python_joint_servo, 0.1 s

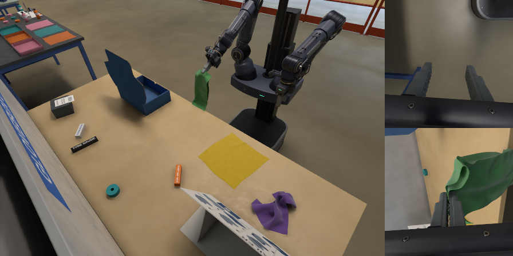R joints -91 29 -88 118 -31 4 132, 527 -180 1017, 86 -9 -51, -51 5 -86, 2. L joints 1 11 4 101 -22 70 -85, 416 261 923, 0 0 -100, -99 10 0, 50. Torso joints 390. Base. Camera 1416 524 1675, -52 -49 -70, -64 77 -6
right.servo_j([-1.582, 0.506, -1.543, 2.055, -0.534, 0.073, 2.307])
right.gripper.move(0.002)
left.servo_j([0.011, 0.196, 0.063, 1.763, -0.389, 1.225, -1.481])
left.gripper.move(0.050)
torso.move(0.390)
base.move(0.000, 0.000, 0.000)

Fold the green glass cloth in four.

right.servo_j([-1.649, 0.495, -1.587, 2.076, -0.525, 0.112, 2.305])
right.gripper.move(0.000)
